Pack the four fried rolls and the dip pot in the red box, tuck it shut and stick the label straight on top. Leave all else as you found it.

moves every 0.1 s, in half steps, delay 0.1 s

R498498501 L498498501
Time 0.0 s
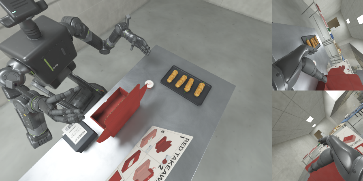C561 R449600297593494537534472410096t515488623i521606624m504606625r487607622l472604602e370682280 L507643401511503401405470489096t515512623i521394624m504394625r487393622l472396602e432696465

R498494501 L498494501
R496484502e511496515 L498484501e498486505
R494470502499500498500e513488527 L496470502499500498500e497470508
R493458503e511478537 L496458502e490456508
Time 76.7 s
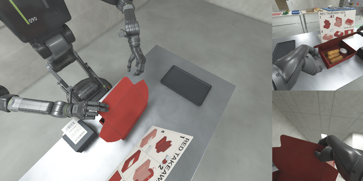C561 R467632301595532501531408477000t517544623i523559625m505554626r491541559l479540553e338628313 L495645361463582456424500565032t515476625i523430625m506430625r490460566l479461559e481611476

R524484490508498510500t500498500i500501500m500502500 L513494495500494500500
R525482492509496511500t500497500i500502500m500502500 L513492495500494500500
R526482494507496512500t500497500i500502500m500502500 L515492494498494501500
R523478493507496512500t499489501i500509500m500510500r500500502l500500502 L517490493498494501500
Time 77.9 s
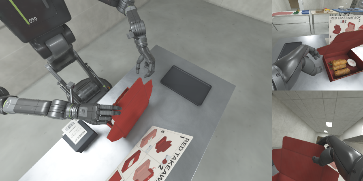C561 R478624294584553514554424463033t515523624i523572625m506571625r490540569l478539559e348617306 L510640354470581450413499550033t515477625i524429625m506429625r490460566l479461559e483610467

R460492434516502524500r500500498 L525486487500488500500
R467496447516502522500 L518490490500492500500
R470496450515502520500 L520490492500492500500
R477500451518508523500r500500499 L525488492500490500500
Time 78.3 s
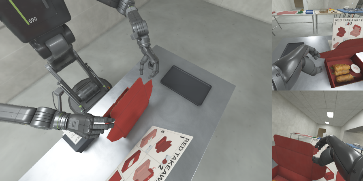C561 R471623281574564520565439454033t515523624i523571625m506571625r490540567l479540559e344597295 L515638351474581448410499544033t515477625i524429625m506429625r490460566l479461559e483610463

R486508452522512528500e515422483 L530488488500488500500
R493518457526516530500e525438487 L529486486500488500500
R498512453525518529500e534438492 L531486485500490500500
R499516457527518528500e532468500 L529486486500490500500
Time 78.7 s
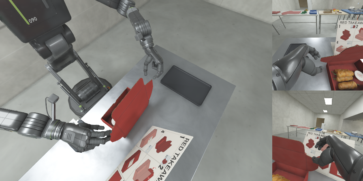C561 R470626273565572524568458440033t515523624i523571625m506571625r490540566l479540559e347584293 L520636349477581447407498538033t515477625i523429625m506429625r490460566l479461559e484609459

R500516459527516528500 L528486488500490500500
R498516460525516529500 L522488491499490498500
R498516460525516529500 L518490492499492498500
R501514461524518527500 L513492495500494500500
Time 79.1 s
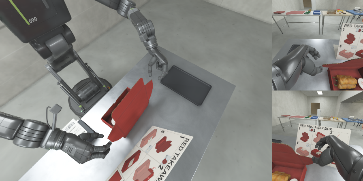C561 R469630265554578530567482428033t515523624i523571625m506571625r490540566l479540559e354582293 L525634346480581445405499532033t515477625i523429625m506429625r490460566l479461559e484609455

R500512463523516525500 L511492495498494501500
R499508472517512519500 L511492495
R499504481510508513500 L509494496500496500500
R499502492505504507500 L506494498
